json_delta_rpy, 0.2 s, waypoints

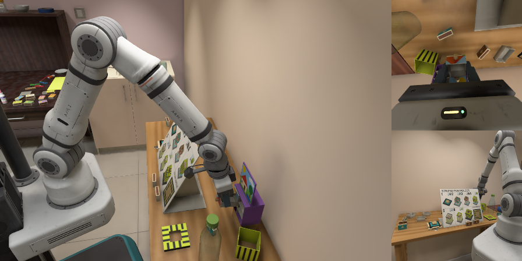R 472 -322 125, 23 -9 -97, 37 93 0, 42. Base. Camera 90 -715 734, 46 70 -55, 84 -54 3

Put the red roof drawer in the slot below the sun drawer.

{"arm": {"position": {"x": 3.8, "y": -2.8, "z": -3.5}, "rotation": {"roll": -2.2, "pitch": -5.2, "yaw": 0.1}, "grip": 0.36}, "base": {"forward": 0.2, "left": 0.0, "turn_left": 0.0}}
